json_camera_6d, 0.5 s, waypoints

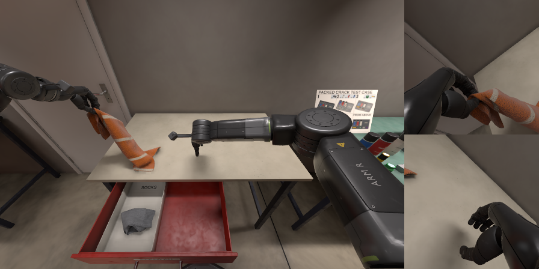R -26 72 655, -1 76 65, -10 -65 75, 45, tips 15 17 124, 21 77 125, 4 77 125, -12 77 122, -27 80 110. L -435 -95 537, 1 59 81, -3 81 -59, 2, tips 18 -43 123, 22 -62 125, 8 -59 128, -12 -53 122, -28 -56 109. Base. Camera 712, 0 -78 -63
{"right": {"position": [-0.026, 0.072, 0.655], "rotation": [-0.995, 0.061, -0.079, -0.100, -0.651, 0.753], "gripper": 0.045, "thumb": [0.015, 0.017, 0.124], "index": [0.021, 0.077, 0.125], "middle": [0.004, 0.077, 0.125], "ring": [-0.012, 0.077, 0.122], "little": [-0.027, 0.080, 0.110]}, "left": {"position": [-0.435, -0.095, 0.537], "rotation": [1.000, 0.017, -0.020, -0.025, 0.808, -0.588], "gripper": 0.002, "thumb": [0.018, -0.043, 0.123], "index": [0.022, -0.062, 0.125], "middle": [0.008, -0.059, 0.128], "ring": [-0.012, -0.053, 0.122], "little": [-0.028, -0.056, 0.109]}, "base": [0.000, 0.000, 0.000]}

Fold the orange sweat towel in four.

{"right": {"position": [-0.056, 0.073, 0.654], "rotation": [-0.993, 0.073, -0.092, -0.117, -0.649, 0.752], "gripper": 0.046, "thumb": [0.015, 0.016, 0.124], "index": [0.021, 0.077, 0.125], "middle": [0.004, 0.077, 0.125], "ring": [-0.012, 0.077, 0.121], "little": [-0.027, 0.080, 0.110]}, "left": {"position": [-0.532, -0.049, 0.574], "rotation": [1.000, -0.005, 0.013, 0.012, 0.783, -0.622], "gripper": 0.000, "thumb": [0.021, -0.079, 0.101], "index": [0.020, -0.043, 0.117], "middle": [0.005, -0.042, 0.119], "ring": [-0.012, -0.053, 0.122], "little": [-0.028, -0.055, 0.109]}, "base": [0.000, 0.000, 0.000]}
